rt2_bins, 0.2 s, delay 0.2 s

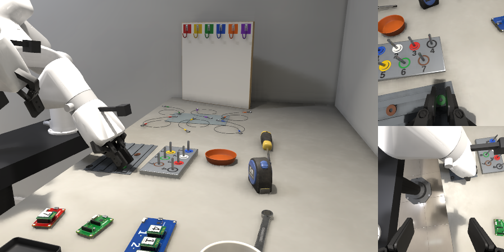R 452 -190 188, -6 43 -90, 100 1 -6, 89. L 571 -17 33, 63 1 -77, -2 -100 -3, 17. Camera 1025 -657 336, -38 88 -28, 92 39 0

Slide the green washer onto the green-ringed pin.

0 128 128 128 128 128 128 0 128 128 132 128 128 128 211
